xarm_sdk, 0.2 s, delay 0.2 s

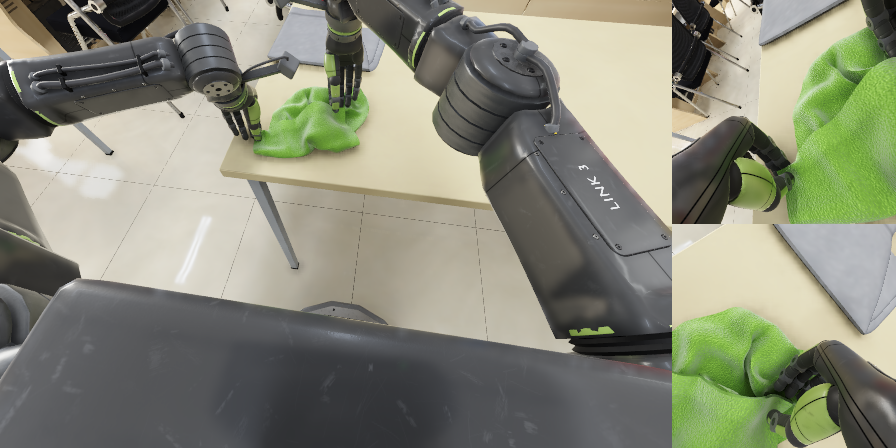R 566 84 40, -48 -7 -87, 86 13 -48, 21, tips 15 29 124, 21 64 125, 4 65 125, -13 66 122, -28 67 109. L 474 237 16, -10 -5 -99, -92 -37 11, 0, tips 14 -45 122, 17 -58 125, 4 -58 125, -13 -53 121, -28 -54 109. Base. Head 9 63. Camera 84 11 425, 45 7 -89, 15 -99 0
right.set_servo_cartesian([566.4, 84.0, 39.6, -151.0, -0.3, 98.4])
right.set_gripper_position(187)
right.move_thumb(14.6, 28.6, 124.0)
right.move_index(21.3, 64.4, 125.4)
right.move_middle(3.8, 65.1, 125.4)
right.move_ring(-12.6, 65.6, 121.5)
right.move_little(-28.0, 67.3, 108.8)
left.set_servo_cartesian([473.8, 237.3, 15.9, 173.5, -0.2, -68.0])
left.set_gripper_position(0)
left.move_thumb(14.3, -44.9, 121.7)
left.move_index(16.5, -58.4, 125.2)
left.move_middle(4.4, -58.0, 124.9)
left.move_ring(-12.7, -52.8, 121.5)
left.move_little(-27.9, -54.5, 109.5)
base.move(0.0, 0.0, 0.0)
head.move(8.5, 63.1)

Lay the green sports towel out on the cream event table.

right.set_servo_cartesian([566.5, 84.0, 37.2, -149.1, -0.3, 98.4])
right.set_gripper_position(207)
right.move_thumb(14.6, 27.5, 124.0)
right.move_index(21.6, 66.2, 125.6)
right.move_middle(4.8, 66.1, 125.4)
right.move_ring(-12.6, 65.7, 121.5)
right.move_little(-28.0, 68.3, 108.8)
left.set_servo_cartesian([472.1, 238.4, 10.6, 173.0, 0.2, -68.0])
left.move_thumb(19.6, -73.7, 105.6)
left.move_index(19.3, -37.3, 116.2)
left.move_middle(4.9, -49.1, 120.8)
left.move_ring(-12.7, -53.2, 121.5)
left.move_little(-27.9, -54.4, 109.5)
base.move(0.0, -0.1, 0.0)
